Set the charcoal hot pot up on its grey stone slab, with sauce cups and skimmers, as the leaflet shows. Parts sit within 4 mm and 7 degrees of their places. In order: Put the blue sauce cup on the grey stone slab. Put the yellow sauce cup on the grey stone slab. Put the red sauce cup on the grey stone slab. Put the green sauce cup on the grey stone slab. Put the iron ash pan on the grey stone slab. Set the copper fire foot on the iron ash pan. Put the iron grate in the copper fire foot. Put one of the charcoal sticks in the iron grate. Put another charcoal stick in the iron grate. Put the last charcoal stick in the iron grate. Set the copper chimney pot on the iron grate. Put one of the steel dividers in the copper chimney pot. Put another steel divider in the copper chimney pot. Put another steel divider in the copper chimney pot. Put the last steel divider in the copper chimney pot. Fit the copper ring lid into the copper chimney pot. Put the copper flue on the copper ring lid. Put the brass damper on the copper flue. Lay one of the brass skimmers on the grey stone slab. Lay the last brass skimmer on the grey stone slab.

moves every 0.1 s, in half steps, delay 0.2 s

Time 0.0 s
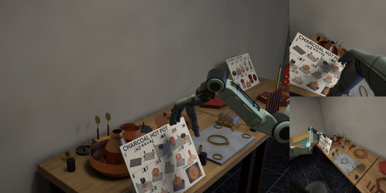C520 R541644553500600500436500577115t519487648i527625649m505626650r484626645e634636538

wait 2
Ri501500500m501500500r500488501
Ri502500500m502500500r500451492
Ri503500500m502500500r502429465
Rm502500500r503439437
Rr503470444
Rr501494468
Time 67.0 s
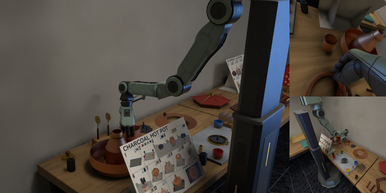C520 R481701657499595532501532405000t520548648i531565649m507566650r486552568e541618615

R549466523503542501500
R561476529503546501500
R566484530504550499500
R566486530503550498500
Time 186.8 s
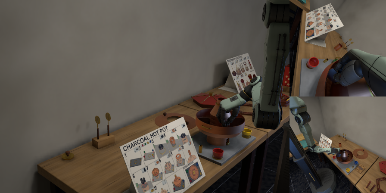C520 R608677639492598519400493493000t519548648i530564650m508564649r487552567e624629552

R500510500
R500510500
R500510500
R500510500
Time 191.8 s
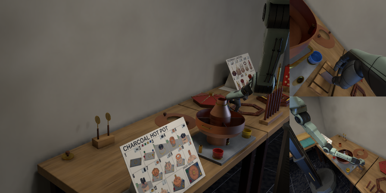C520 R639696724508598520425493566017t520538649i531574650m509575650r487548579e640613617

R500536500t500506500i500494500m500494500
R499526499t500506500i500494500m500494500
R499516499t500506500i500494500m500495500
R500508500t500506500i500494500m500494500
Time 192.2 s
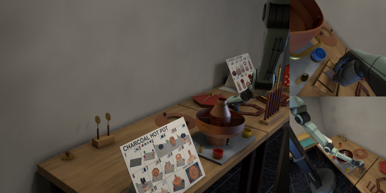C520 R639702724508598520425493566004t520545649i531568650m509568650r487548579e641610621

Rt500506498i499497499m499497499
Rt501516493i498493496m499494496r500501497
Rt503525488i497489494m499490493r500500496
Rt503526488i497487494m499489493
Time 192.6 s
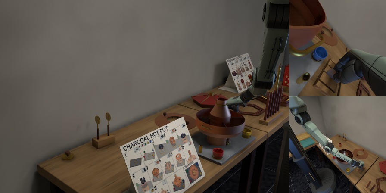C520 R639703724508598521425493566000t519548649i531565650m508565650r487549578e642609622

Rm499488494r500500497
Rr500500497
Rr500500497
R500494500r500501497
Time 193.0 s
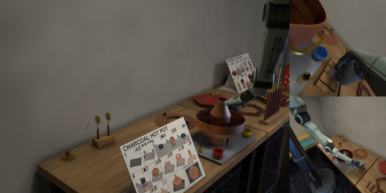C520 R639703724508598521425492566000t519549648i530565650m509565649r487549574e642609622

R500474500500498500500r500501497
R500454500500500500500
R500444500500510500500t503524490r500501497
R499442499500520500500
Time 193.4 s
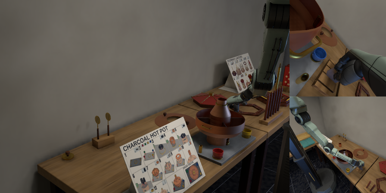C520 R640698724508597521425492565000t519549648i530565650m509565649r487550571e641612618

R501444499500532500500
R507448499500544500500r500501498
R514448500500550500500
R523448498500552500500
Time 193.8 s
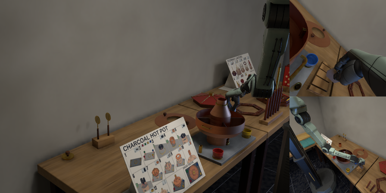C520 R640686723513598518442492581000t519549648i530565650m509565649r487551568e636618608

R530454497500552500500
R537462495500552500500
R543464496500554497500
R545466496500554497500
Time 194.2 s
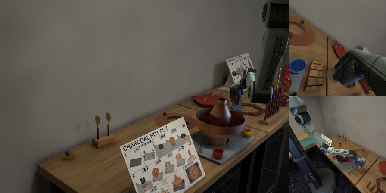C520 R649675722519598511483492598000t519549648i530565650m509565649r487551567e633621602

R543468496500550500500
R541468497500548500500
R537472495499542499500
R530476497499536499500
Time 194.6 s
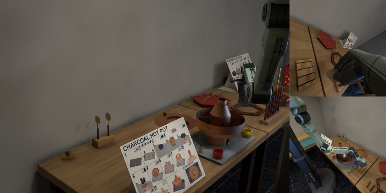C520 R657668721521598505517492598000t519549648i530565650m509565649r487551567e632621603

R524482499499530499500
R518486499499524499500
R511492498499514499500
hold
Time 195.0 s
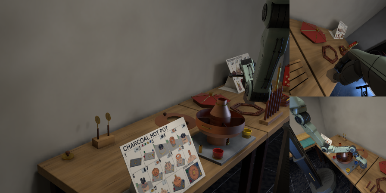C520 R663664720521598499540492591000t519549648i530565650m509565649r487551567e632620606

hold
R500498500499500499500
B500500502
B500500509
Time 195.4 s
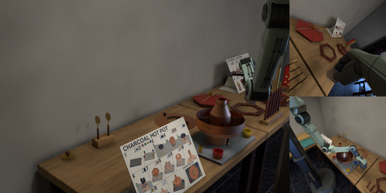C520 R663664720522598498542492591000t519549648i530565650m509565649r487551567e632620607

B500500518
B500500527
R497498500 B500500535
B500500542
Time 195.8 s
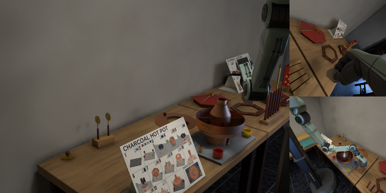C520 R655664721522598499537492593000t519549648i530565650m509565649r487551567e629620606

B500500549
B500500554
R497500499 B500500559
B500500562
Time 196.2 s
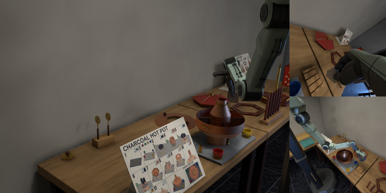C520 R625664721522598503521492597000t519549648i530565650m509565649r487551567e620620604

B500500564
B500500565
B500500565
B500500564
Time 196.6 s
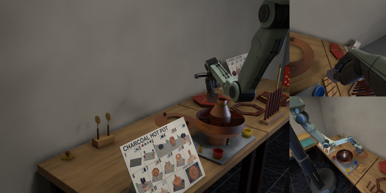C520 R591664715521597507501492600000t519549648i530565650m509565649r487551567e609619600

B500500561
B500500557
B500500551
B500500545
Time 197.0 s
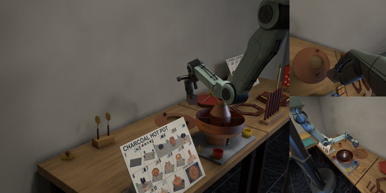C520 R564664705520597510485492599000t519549648i530565650m509565649r487551567e600619593

R502498500 B500500539
Rt504524490 B500500531
B500500523
R502500502 B500500514
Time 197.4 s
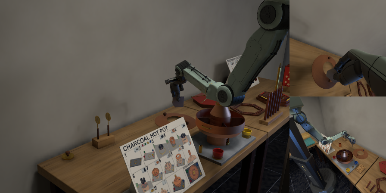C520 R544664694518597513473492596000t520549648i530565650m509565649r487551567e594620588

B501500506
R502498502 B507500501
B518500500
B531500499
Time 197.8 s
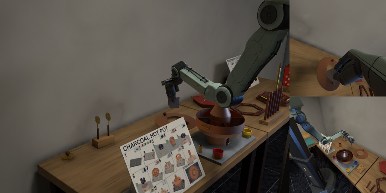C520 R541663692518598513471492595000t520549648i530565650m509565649r487551567e592620587

R492504500 B541500500
B548500500
B553500500
B554500500
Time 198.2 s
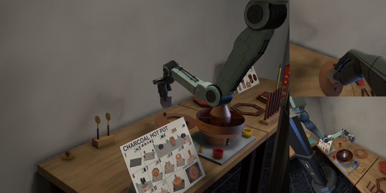C520 R524664695518598513471492595000t520549648i530565650m509565649r487551567e576620590

B551500500
B545500500
B536500500
B525500500
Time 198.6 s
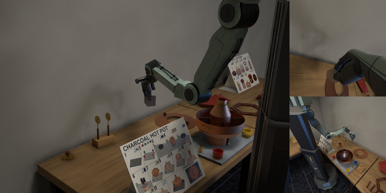C520 R500664699518597513471493595000t520549648i530565650m509565649r487551567e554620593

B512500500
B503500496
R506496498500500502500 B499500487
B499500476
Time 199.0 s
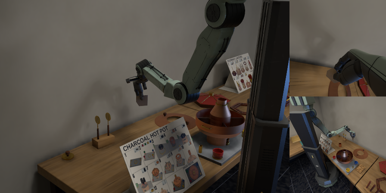C520 R497664701518597513472492596000t520549648i530565650m509565649r487551567e547619595

R500500502 B500500465
R500500504 B500500456
B500500449
B500500443
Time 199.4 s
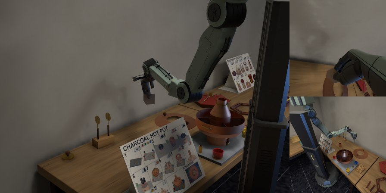C520 R511664709519598511481492598000t520549648i530565650m509565649r487551567e552620599

R504498499 B500500439
B500500439
B500500440
B500500443
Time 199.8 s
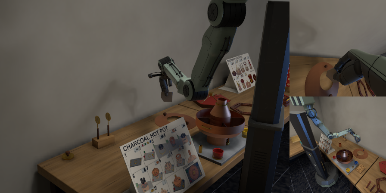C520 R541664721520598508499492600000t520549648i530565650m509565649r487551567e561620606

B500500447
B500500454
B500500463
R497498499 B500500473
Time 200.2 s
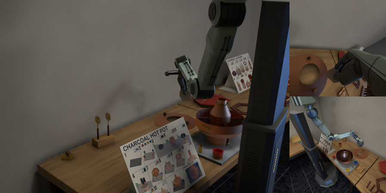C520 R569664728521598504515493599000t520549648i530565650m509565649r487551567e569620610

B500500484
R495498499
hold
hold
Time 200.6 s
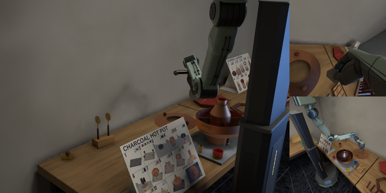C520 R578664729521598503520492598000t520549648i530565650m509565649r487551567e572620611

hold
hold
R502484496500512500500
R507470489500524500500
R517466474500536500500
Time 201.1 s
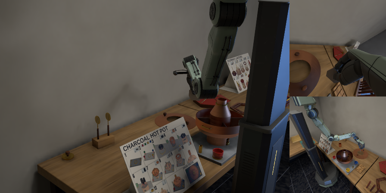C520 R578663728522598503521493597000t520549648i530565650m509565649r487551567e572619611

R529474458500544500500
R540484446500550500500
R546494441499554498500
R547500438499556498500
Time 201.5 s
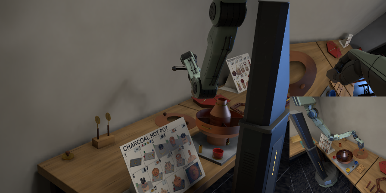C520 R582657721521598498548492587000t520549648i530565650m509565649r487551567e571620610

R547500438499558498500
R547500438497558499500
R550500438497556499500
R549502441497554499500
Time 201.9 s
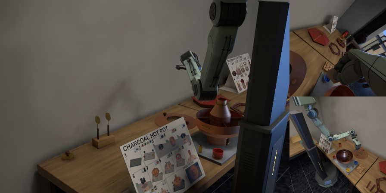C520 R592657707518598490580491559000t520549648i530565650m509565649r487551567e571621608

R544504444497552499500
R536510454497546499500
R527518463497536499500
R517528478497524499500
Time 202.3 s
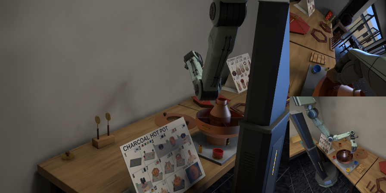C520 R602657695512598484597492524000t520549648i530565650m509565649r487551567e573621609

R508532490497512499500
R501520497499506498500
hold
hold
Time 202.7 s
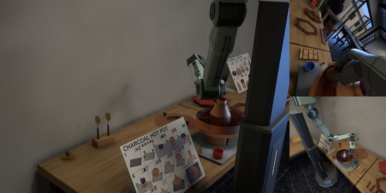C520 R605663690510598481599492508000t520549648i530565650m509565649r487551567e574620610

hold
hold
R499504498498496501500
R498508497499494503500
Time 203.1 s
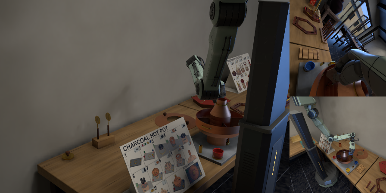C520 R605663690510598481599491508000t520549648i530565650m509565649r487551567e574620610

R498508497
R498508497
R499510498
R502510499
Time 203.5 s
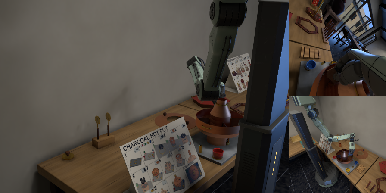C520 R604666690509598481599492510000t520549648i530565650m509565649r487551567e574621608

R502510499
R499510498
R499510498
R499510498
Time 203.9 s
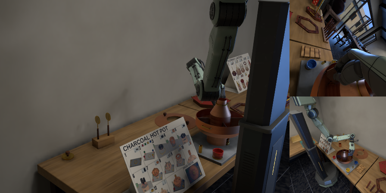C520 R604668690509598481599492510000t520549648i530565650m509565649r487551567e574621608

R499510498
R500510500
R502510499
R501510497
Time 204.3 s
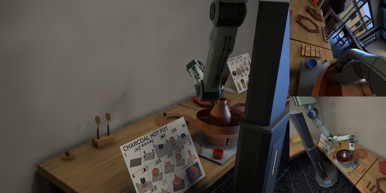C520 R604670689509598481599492510000t520549648i530565650m509565649r487551567e574621607

R499512498
R498514501
R500500500
hold
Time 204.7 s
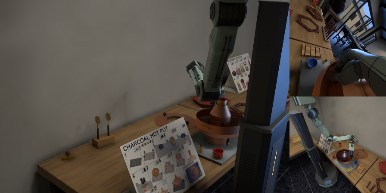C520 R605671689510598481599492510000t519549648i530565650m509565649r487551567e574621607

R501502502
hold
hold
hold
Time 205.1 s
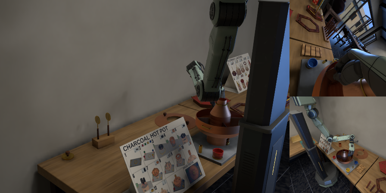C520 R605671689509598481599492510000t520549648i530565650m509565649r487551567e574622607

R500492500
R500484500
R500488500
hold
